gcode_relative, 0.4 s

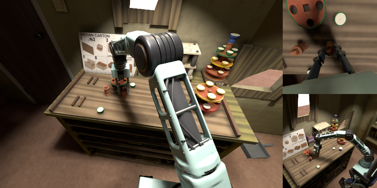R 546 334 67, 0 0 -100, 23 -97 0, 35. Base. Head 8 45. Camera 1 146 605, 70 10 -71, 14 -99 0

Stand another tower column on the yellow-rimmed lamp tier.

G91 G1 X-0.3 Y-0.5 Z7.9 A0.0 B0.0 C0.0 S23.8
